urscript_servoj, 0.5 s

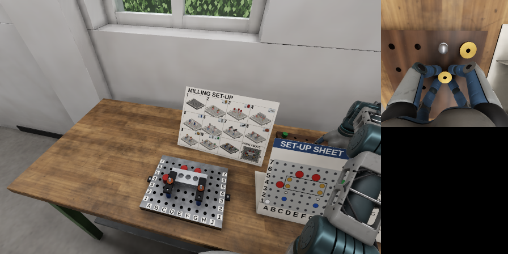R joints 38 -16 49 62 0 69 -158, 654 -297 901, 0 0 -100, -71 70 0, 28, tips 0 -23 158, 25 0 158, 0 25 158, -23 0 158. Torso joints 575. Base. Head 14 43. Camera 20 183 1552, 71 18 -68, 25 -97 0
servoj([0.6700, -0.2738, 0.8588, 1.0750, 0.0003, 1.2042, -2.7632])
rq_move(210)
set_thumb([0.000, -0.023, 0.158])
set_index([0.025, 0.000, 0.158])
set_middle([0.000, 0.025, 0.158])
set_ring([-0.023, 0.000, 0.158])
set_torso([0.575])
set_base([0.000, 0.000, 0.0000])
set_head([0.2493, 0.7511])

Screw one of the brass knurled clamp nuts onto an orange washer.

servoj([0.6700, -0.2740, 0.8594, 1.0765, -0.0004, 1.2026, -2.7627])
rq_move(238)
set_thumb([0.000, -0.009, 0.152])
set_index([0.004, 0.000, 0.148])
set_middle([0.000, 0.004, 0.148])
set_ring([-0.005, 0.000, 0.148])
set_head([0.2466, 0.7516])
